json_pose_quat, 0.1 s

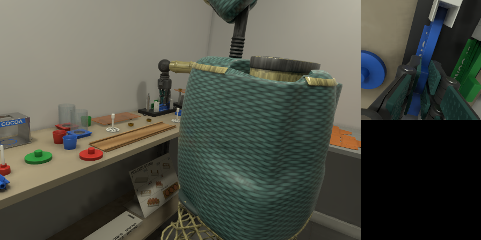R 818 -310 87, 3 -11 -99, 96 29 0, 11. Base. Camera -460 670 404, 72 -64 -26, -64 -76 10
{"arm": {"position": [0.818, -0.310, 0.087], "rotation": [0.046, 0.597, 0.800, -0.036], "gripper": 0.011}, "base": [0.000, 0.000, 0.000]}

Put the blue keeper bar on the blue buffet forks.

{"arm": {"position": [0.818, -0.313, 0.075], "rotation": [0.004, 0.601, 0.799, -0.001], "gripper": 0.007}}
